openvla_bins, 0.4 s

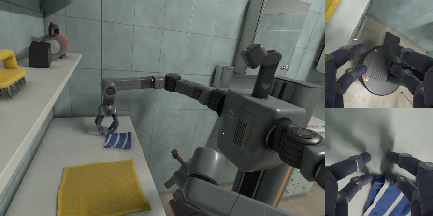R -337 133 1139, -17 90 40, 88 -5 48, 26, tips 22 -23 176, 22 23 176, -22 22 176, -22 -23 176. L 73 273 702, -14 48 87, 77 -49 40, 45, tips 22 32 176, 22 -33 176, -22 -32 176, -22 32 176. Camera 1445, 11 -93 -35

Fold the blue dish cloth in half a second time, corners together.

128 130 129 128 128 128 45 128 128 128 128 128 128 128 128 128 128 128 128 128 128 128 128 128 128 77 128 128 128 128 128 128 128 128 128 128 128 128
